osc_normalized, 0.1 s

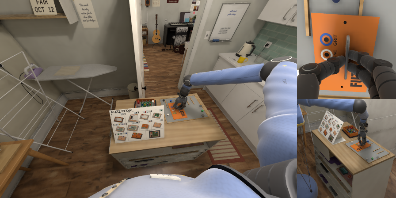R 735 -408 45, 5 0 -100, 4 -100 1, 1, tips 0 -13 176, 15 11 178, -15 11 178. Base. Camera 137 -19 868, 68 -9 -73, -13 -99 0

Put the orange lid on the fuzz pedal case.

[0.002, 0.018, 0.100, 0.001, 0.001, -0.028, 1.00, 0.000, 0.000, 0.000, 0.000, 0.000, 0.000, 0.000, 0.000, 0.000, 0.000, 0.000, 0.000]
